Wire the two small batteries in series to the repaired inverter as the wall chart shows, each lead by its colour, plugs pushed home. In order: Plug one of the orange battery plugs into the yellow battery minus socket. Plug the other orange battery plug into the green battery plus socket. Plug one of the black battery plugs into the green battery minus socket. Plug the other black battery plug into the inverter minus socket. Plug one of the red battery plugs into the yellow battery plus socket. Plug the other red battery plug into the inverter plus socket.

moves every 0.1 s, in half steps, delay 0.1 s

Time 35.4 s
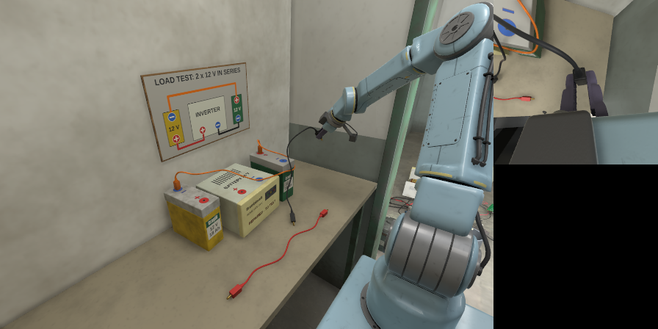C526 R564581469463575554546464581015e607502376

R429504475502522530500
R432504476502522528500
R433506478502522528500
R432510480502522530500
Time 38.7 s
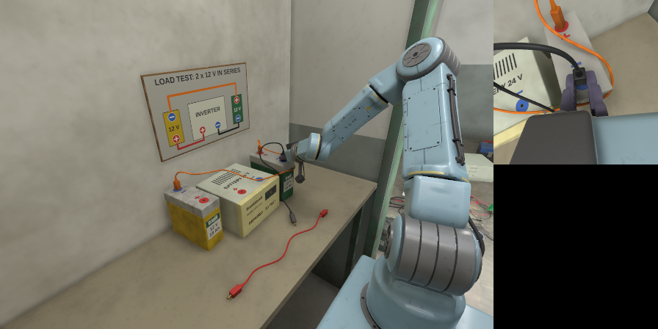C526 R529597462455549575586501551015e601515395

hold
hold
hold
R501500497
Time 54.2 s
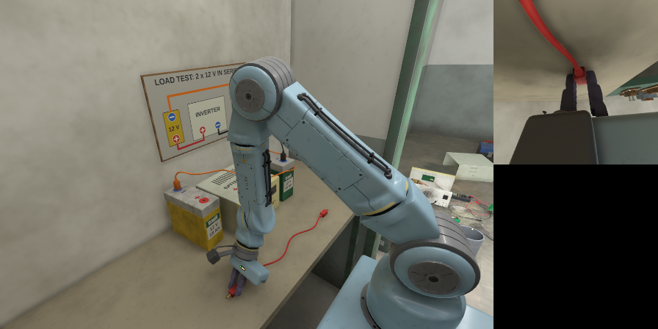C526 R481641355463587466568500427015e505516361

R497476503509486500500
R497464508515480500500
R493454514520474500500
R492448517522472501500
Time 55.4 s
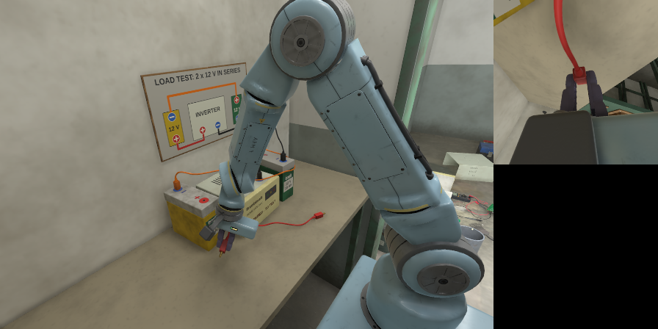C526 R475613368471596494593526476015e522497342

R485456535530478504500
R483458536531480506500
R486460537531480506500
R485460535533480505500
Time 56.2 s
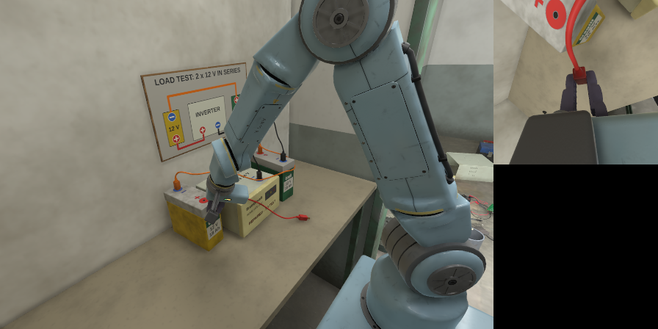C526 R468596383462588527592533521015e529491333

R487472530534484502500
R486474528534484502500
R488476527534484502500
R490482526534484502500
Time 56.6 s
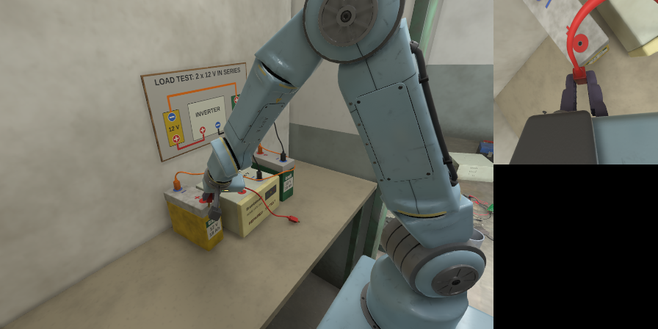C526 R465590390456579543588527540015e530491330

R488484523534484502500
R488488523534486502500
R488490521535486500500
R489494518535486500500
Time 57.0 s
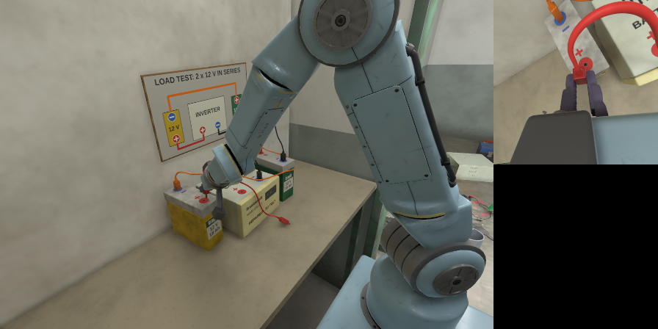C526 R463586395449565556582516555015e528491329

R490498518533488500500
R493502514527490501500
R494502507520494500500
R498500505511496500500
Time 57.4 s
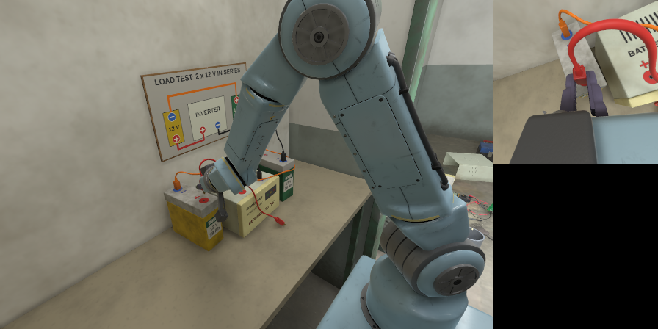C526 R461586398444552565577502564015e523494328

hold
hold
hold
hold
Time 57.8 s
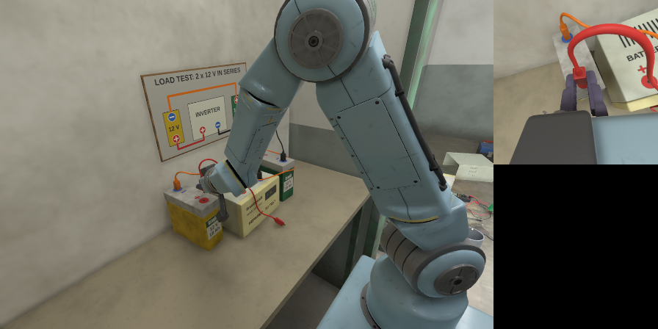C526 R461586399444550566576500565015e521495328

hold
R497512503
R493524508
R491532509
R494532505
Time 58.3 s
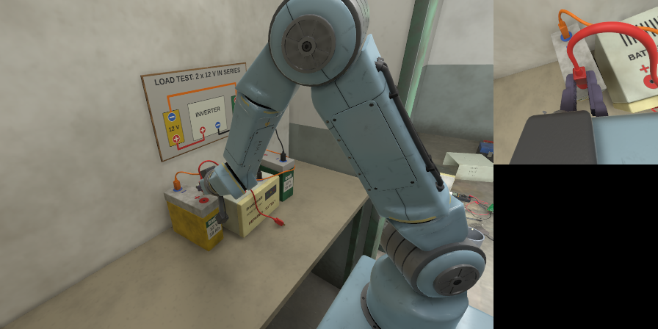C526 R460589399444550566576500565015e519497329

R497530503
R498528501
R502526499
R500528500
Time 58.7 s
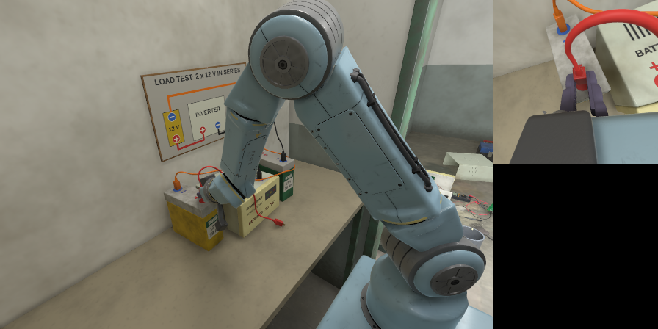C526 R459595400443550566576500565015e513500331

R500526500499500498500
R500524500
R500520500
hold
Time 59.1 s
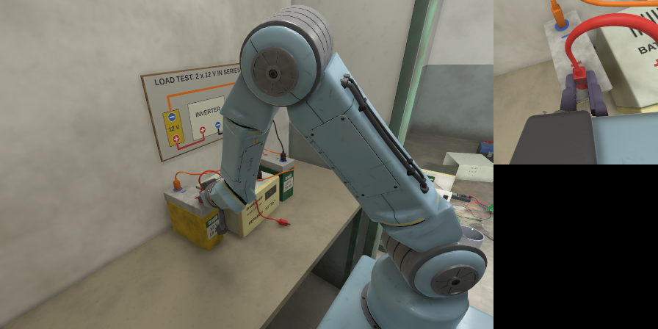C526 R459597400443549566576500565015e511502332

R500510500
R500500500
R500498500
hold
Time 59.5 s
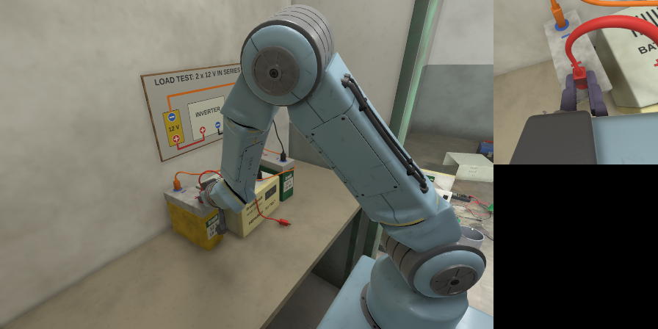C526 R459597400443549566576500565015e512502332

hold
R500496500500500500510
hold
hold
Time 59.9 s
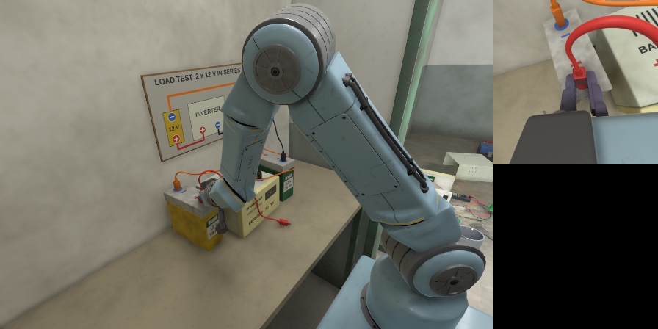C526 R459597400444550566576500565018e512502332

hold
R503498497
R508494490
R515488480500500496500
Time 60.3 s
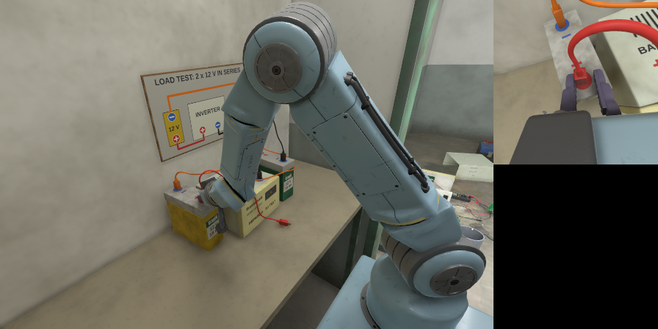C526 R459596400444550566576500565025e512501331

R524484471499498492500
R535480471496496486500
R548480476495492478500
R558484483494490472500
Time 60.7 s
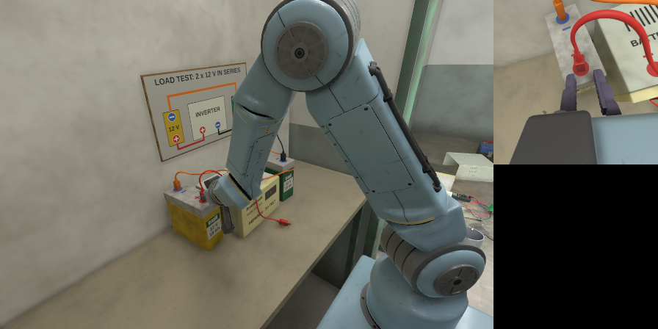C526 R464593395446554564575496566025e519496328

R566490490493488470500
R571496496492486468500
R577500505492486468500
R579508510495488469500
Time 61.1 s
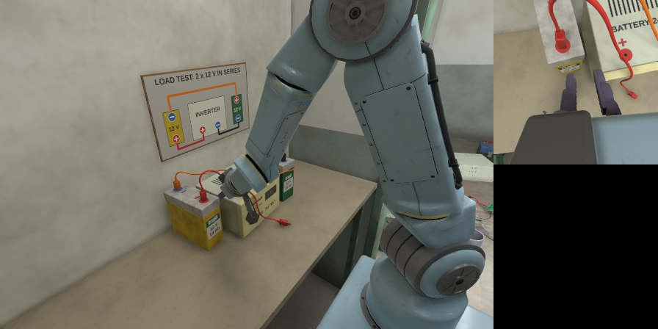C526 R478591392454568557566484573025e533489327

R583516513496488471500
R585526518496486471500
R583536524495484469500
R578546526497484469500
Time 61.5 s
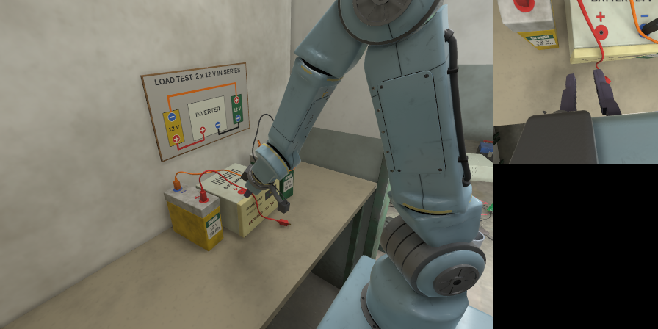C526 R496594395465579550554473580025e541486332

R577556529499482470500
R570566530499482470500
R562574531499482470500
R552576527500484471500
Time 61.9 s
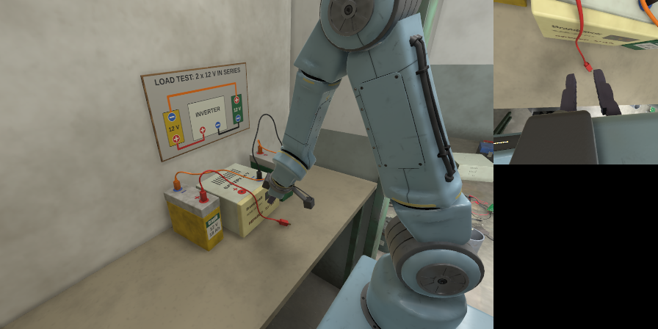C526 R513606401478587545535464586025e537489343

R544576524504484474500
R533568520505486478500
R522552514503488483500
R515532509501492488500
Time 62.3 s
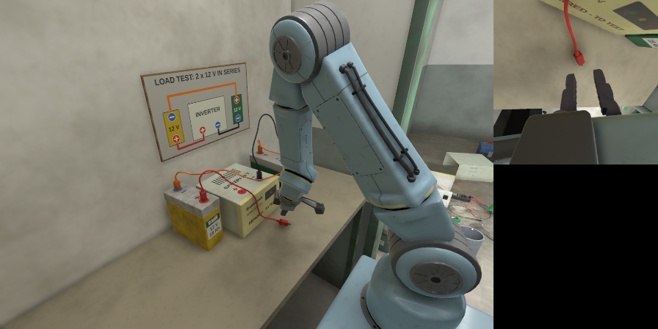C526 R522622406490589544517457589025e521500355

R508514503
R500504500
R500500500
hold
